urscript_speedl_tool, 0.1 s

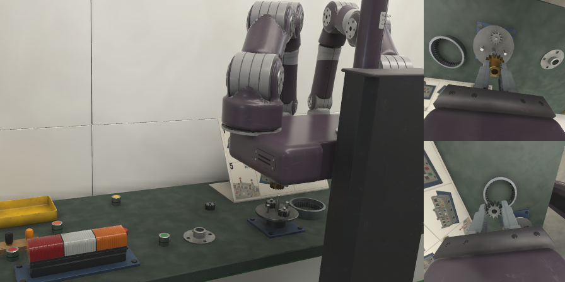R 359 487 1543, 0 100 0, 45 0 -89, 33. L 226 479 1407, 0 100 -1, -89 -1 -45, 23. Base. Camera 638, 1 26 97, 100 -6 0

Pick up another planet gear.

speedl(in_tool([0.000, 0.000, 0.000, 0.00, 0.00, 0.00]), a=5) # right
rq_move(193) # right
speedl(in_tool([0.031, -0.007, 0.049, 0.00, 0.00, 0.00]), a=5) # left
rq_move(254) # left
set_base([0.000, 0.000, 0.00])
